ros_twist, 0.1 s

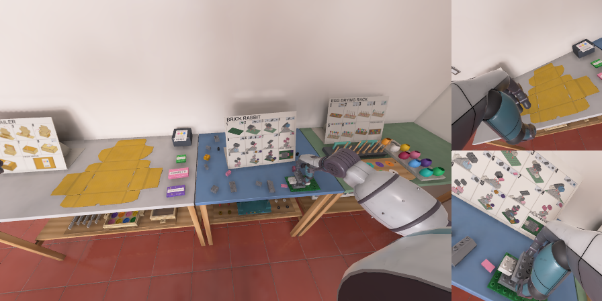R 506 -547 76, 0 0 -100, 97 -25 0, 36, tips 21 20 153, 21 97 155, 9 56 78. L 589 478 393, 1 0 -100, -100 0 -1, 36, tips 21 -30 154, 30 -86 154, 5 -87 154. Base. Camera 169 -27 711, 69 -23 -69, -32 -95 0

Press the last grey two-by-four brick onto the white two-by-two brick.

right_twist: {linear: {x: -0.002, y: -0.005, z: -0.016}, angular: {x: 0.02, y: 0.04, z: 0.04}}
right_gripper: {position: 0.021}
right_thumb: {thumb_x: 0.000, thumb_y: 0.000, thumb_z: 0.000}
right_index: {index_x: 0.000, index_y: 0.000, index_z: 0.000}
right_middle: {middle_x: 0.000, middle_y: 0.000, middle_z: 0.000}
left_twist: {linear: {x: 0.000, y: 0.000, z: 0.000}, angular: {x: 0.00, y: 0.00, z: 0.00}}
left_gripper: {position: 0.036}
left_thumb: {thumb_x: 0.000, thumb_y: 0.000, thumb_z: 0.000}
left_index: {index_x: 0.000, index_y: 0.000, index_z: 0.000}
left_middle: {middle_x: 0.000, middle_y: 0.000, middle_z: 0.000}
cmd_vel: {linear: {x: 0.000, y: 0.000}, angular: {z: 0.00}}
